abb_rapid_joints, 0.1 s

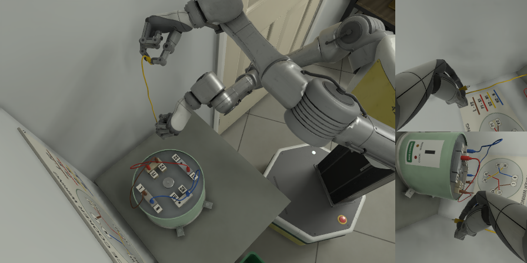R joints 31 25 -23 111 16 -63 -46, 743 -187 947, 79 -31 -53, 36 93 0, 0, tips 18 39 122, 19 60 123, 7 48 68, -11 46 61. L joints 121 6 -89 67 55 -81 26, 715 -211 1253, 62 62 -49, -70 71 1, 0, tips 18 -40 122, 19 -62 123, 7 -49 67, -11 -47 60. Torso joints 683. Base. Camera 682 291 1820, -7 -44 -90, -98 21 -2
T_ROB_R: MoveAbsJ [30.6,24.6,-23.1,111.3,16.1,-63.4,-45.7], vmax, fine, tool0;
T_ROB_R: g_MoveTo 0.0;
T_ROB_R: Set_thumb [17.8,39.1,121.9];
T_ROB_R: Set_index [19.1,60.4,122.9];
T_ROB_R: Set_middle [6.9,48.2,68.2];
T_ROB_R: Set_ring [-10.9,45.7,60.5];
T_ROB_L: MoveAbsJ [120.9,6.2,-89.2,67.5,54.8,-80.8,26.0], vmax, fine, tool0;
T_ROB_L: g_MoveTo 0.0;
T_ROB_L: Set_thumb [17.9,-40.1,122.4];
T_ROB_L: Set_index [18.8,-62.2,123.4];
T_ROB_L: Set_middle [7.3,-48.6,67.4];
T_ROB_L: Set_ring [-10.7,-46.7,60.1];
Set_torso [682.7];
Set_base [0.0,0.0,0.0];

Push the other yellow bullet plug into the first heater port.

T_ROB_R: MoveAbsJ [31.0,24.7,-22.8,111.7,17.1,-64.0,-46.3], vmax, fine, tool0;
T_ROB_R: g_MoveTo 0.4;
T_ROB_R: Set_thumb [18.7,51.2,117.1];
T_ROB_R: Set_index [21.2,49.9,118.4];
T_ROB_R: Set_middle [6.9,47.8,68.5];
T_ROB_R: Set_ring [-10.9,45.5,60.7];
T_ROB_L: MoveAbsJ [120.9,6.4,-89.2,67.7,54.7,-80.9,26.2], vmax, fine, tool0;
T_ROB_L: g_MoveTo 0.3;
T_ROB_L: Set_thumb [14.9,-48.6,118.4];
T_ROB_L: Set_index [20.8,-53.7,119.4];
T_ROB_L: Set_middle [7.3,-47.7,68.0];
T_ROB_L: Set_ring [-10.7,-46.8,60.1];
Set_base [0.0,0.1,0.0];
